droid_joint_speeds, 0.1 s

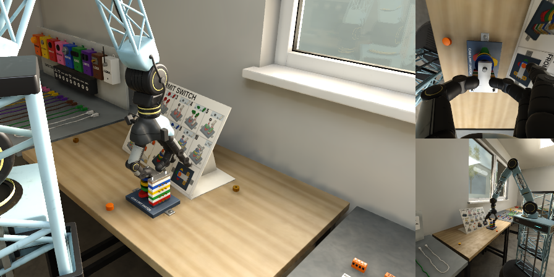R joints 65 21 3 137 -6 21 10, 260 -389 104, -1 -3 -100, 40 -92 2, 18, tips 0 -23 158, 30 95 176, 0 18 160, -30 106 172. Torso joints 550. Camera -610 -166 636, 83 -37 -43, -39 -92 3

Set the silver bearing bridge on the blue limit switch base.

[-0.24, 0.02, -0.19, 0.01, -0.17, -0.03, 0.22, 0.98, 0.000, 0.000, 0.000, 0.000, 0.000, 0.000, 0.000, 0.000, 0.000, 0.000, 0.000, 0.000, 0.000]
